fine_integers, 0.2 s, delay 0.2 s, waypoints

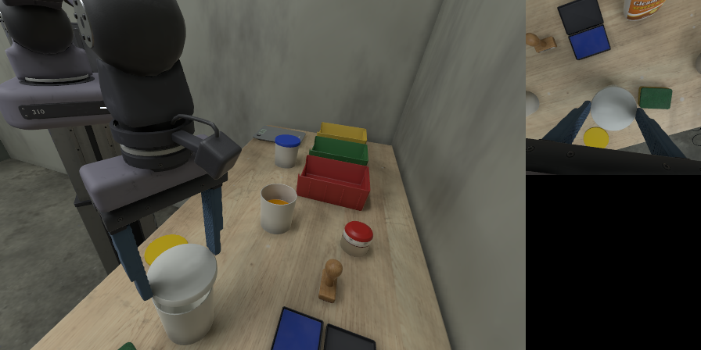R 519 165 993, -1 0 -100, 33 -95 0, 90. Camera 750 161 1268, -76 39 -52, 43 90 5
51853,16537,99319,-30952,-5193,121,9016

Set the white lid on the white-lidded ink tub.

51012,16232,97017,-30957,-5220,96,7600
